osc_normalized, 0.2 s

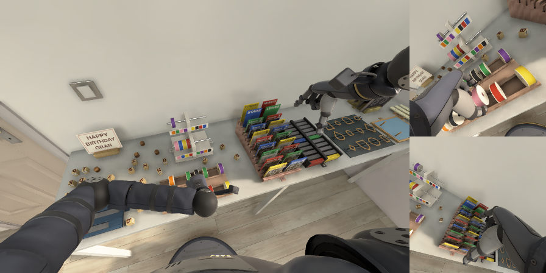R 411 -349 1208, 0 0 -100, 100 0 0, 72, tips 15 -12 123, 16 105 124, 6 43 74, -10 40 67, -21 39 59. L 359 -26 866, 0 0 -100, -99 -16 0, 30, tips 15 -16 124, 15 -77 126, 6 -44 68, -10 -40 61, -21 -40 55. Base. Camera 126 -10 1506, 64 -8 -77, -13 -99 0

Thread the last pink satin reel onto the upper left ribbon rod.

[0.000, 0.000, 0.000, 0.000, 0.000, 0.000, -0.49, 0.000, 0.000, 0.000, 0.000, 0.000, 0.000, 0.000, 0.000, 0.000, 0.000, 0.000, 0.000, 0.000, 0.000, 0.000, 0.063, 0.117, 0.163, 0.000, 0.000, 0.000, 0.70, 0.000, 0.000, 0.000, 0.000, 0.000, 0.000, 0.000, 0.000, -0.007, 0.000, 0.000, -0.015, 0.000, 0.000, 0.000, 0.000, 0.000, 0.000]
